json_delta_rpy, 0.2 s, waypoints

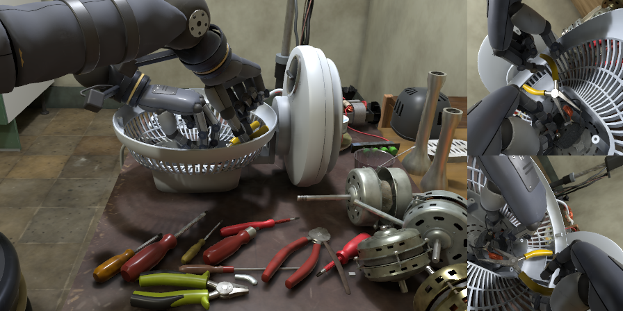R 704 -7 113, 42 -10 -90, 20 98 -2, 11, tips 15 28 124, 15 66 126, 7 43 74, -10 40 66, -21 39 60. L 632 59 49, 40 2 -92, -92 8 -39, 0, tips 14 -39 122, 23 -49 124, 6 -58 125, -10 -41 60, -22 -40 55. Camera 666 -646 396, 3 89 -45, 100 -2 2

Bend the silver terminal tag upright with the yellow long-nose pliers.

{"right": {"position": {"x": -1.9, "y": 0.8, "z": 1.7}, "rotation": {"roll": 0.0, "pitch": 0.2, "yaw": 0.0}, "thumb": {"thumb_x": 0.0, "thumb_y": -1.6, "thumb_z": 0.0}, "index": {"index_x": 0.0, "index_y": 1.4, "index_z": 0.0}, "middle": {"middle_x": 0.0, "middle_y": -0.1, "middle_z": 0.0}, "ring": {"ring_x": 0.0, "ring_y": 0.1, "ring_z": -0.3}, "little": {"little_x": 0.1, "little_y": 0.0, "little_z": -0.1}}, "left": {"position": {"x": -1.4, "y": 1.8, "z": -15.1}, "rotation": {"roll": 0.1, "pitch": 1.3, "yaw": 0.0}, "thumb": {"thumb_x": 2.0, "thumb_y": 0.7, "thumb_z": 0.9}, "index": {"index_x": -0.2, "index_y": 0.7, "index_z": -0.3}, "middle": {"middle_x": -0.2, "middle_y": 6.3, "middle_z": -1.6}, "ring": {"ring_x": -0.2, "ring_y": -0.2, "ring_z": -0.3}, "little": {"little_x": 0.4, "little_y": 0.0, "little_z": 0.1}}}
